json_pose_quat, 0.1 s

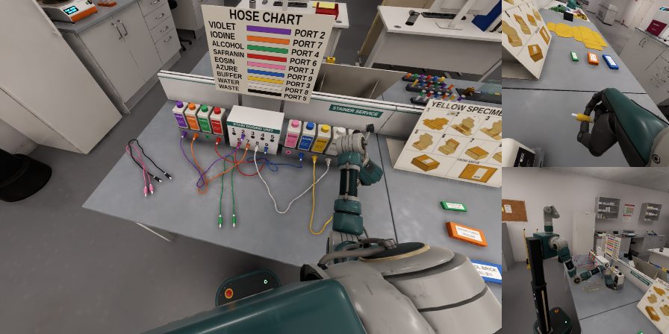R 365 -553 894, 20 -27 -94, -83 -56 -1, 2, tips 18 35 105, 20 57 107, 7 45 62, -10 43 56, -22 42 51. Base. Head -15 56. Camera 121 -24 1515, 54 -14 -83, -26 -97 0
{"arm": {"position": [0.365, -0.553, 0.894], "rotation": [0.075, 0.870, -0.462, 0.155], "gripper": 0.002, "thumb": [0.018, 0.035, 0.105], "index": [0.020, 0.057, 0.107], "middle": [0.007, 0.045, 0.062], "ring": [-0.010, 0.043, 0.056], "little": [-0.022, 0.042, 0.051]}, "base": [0.000, 0.000, 0.000], "head": [-0.262, 0.978]}

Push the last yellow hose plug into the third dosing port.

{"arm": {"position": [0.376, -0.486, 0.904], "rotation": [0.057, 0.889, -0.434, 0.134], "gripper": 0.000, "thumb": [0.020, 0.049, 0.098], "index": [0.022, 0.044, 0.099], "ring": [-0.011, 0.043, 0.056], "little": [-0.021, 0.041, 0.052]}}
